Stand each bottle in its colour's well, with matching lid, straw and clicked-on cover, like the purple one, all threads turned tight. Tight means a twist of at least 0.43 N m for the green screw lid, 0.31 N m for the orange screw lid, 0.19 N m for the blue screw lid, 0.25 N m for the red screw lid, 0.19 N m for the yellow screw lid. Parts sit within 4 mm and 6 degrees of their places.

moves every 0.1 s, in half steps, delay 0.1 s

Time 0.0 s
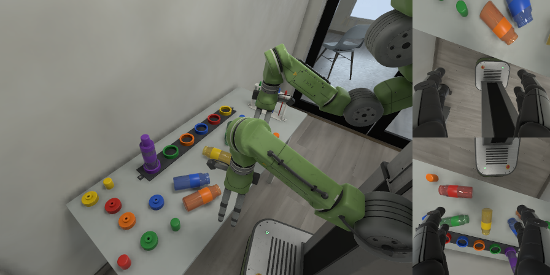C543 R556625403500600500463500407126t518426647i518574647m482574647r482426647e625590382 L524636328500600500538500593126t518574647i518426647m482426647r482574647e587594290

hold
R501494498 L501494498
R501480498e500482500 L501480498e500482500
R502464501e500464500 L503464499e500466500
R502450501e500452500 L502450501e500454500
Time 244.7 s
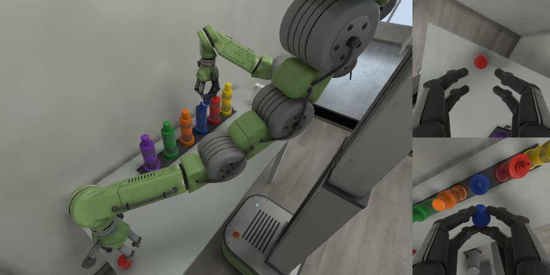C543 R504624450501600500589499546015t519485646i518516646m482503639r482491643e576583431 L439665304500600500405500530047t519531646i518469647m482469646r482532646e511591330

Ri507488496m503497499
Rt498507497i507488496m503497499
Ri507488496m503497499
Ri507489495m503497499
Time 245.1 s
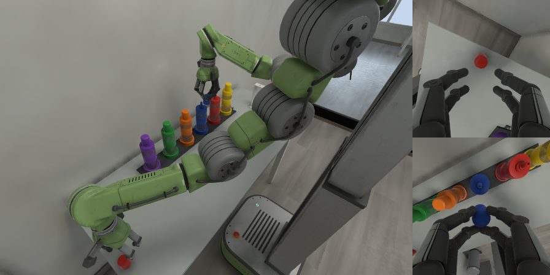C543 R504624450501600500589499546015t519485646i518516646m482503639r482491643e576583431 L439665304500600500405500530047t519531646i518469647m482469646r482532646e512592330

R497500510502500501500i507489495m503497499 L503510499
R489502524504500500500i507489495m503498499 L502524497
R478514545508500498500i507489496m503497499 L503544495
R469530560512500495500i507488495m503497498 L502558497
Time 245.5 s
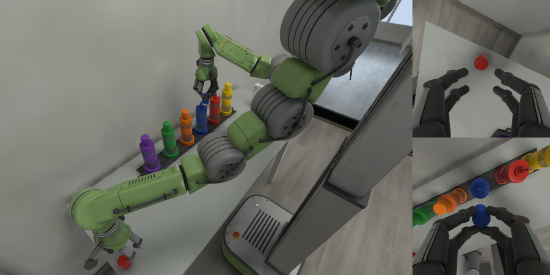C543 R502625453501600502589498546014t519485646i518516646m482503639r482491643e575583432 L439669304500600500405500530047t519531646i518469647m482469646r482532646e511592330

R473542549511500497500t499508497i507486495m503495498r500507497 L503554499
R489550524507500499500t499510496i506484494m503493497r500510496 L502536501
R502548505t498512495i506481492m503491495r500512494 L504516500
R505538498i506481492m503490495
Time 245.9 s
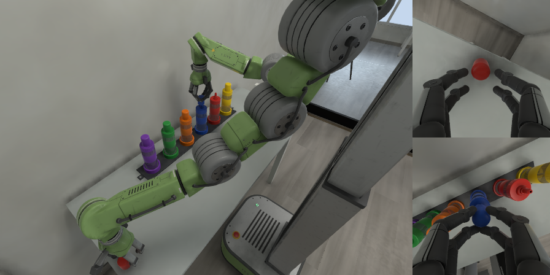C543 R497634461504600508589493546014t519485646i518515646m482503639r482492643e569584435 L439679304501600500405500530047t519531646i518469647m482469646r482532646e509592329

R505530498t498507497i507487495m503496498r500506497
R504528500t498505498i506490497m502499500r500503499
R502526501500500500500i506491497m502499500
R504534500t498508497i506487495m502497500r500507497
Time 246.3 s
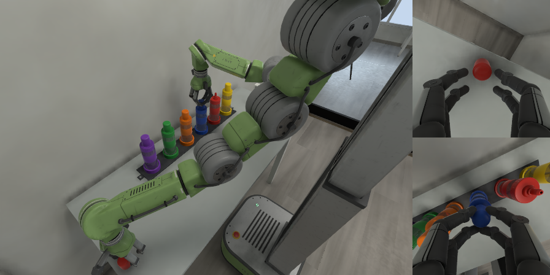C543 R498639461503600509589494546014t519485646i518515646m482503638r482491643e570586435 L440679303500600500405500530047t519531646i518469647m482469646r482532646e509592329

R504534500t499514494i500480490m500495500r500512494
Rt499518491i500473486m500490497r500518490
Rt499519491i500471485m500488496r500520489
R509522500t499520490i500470484m500486494r500522487
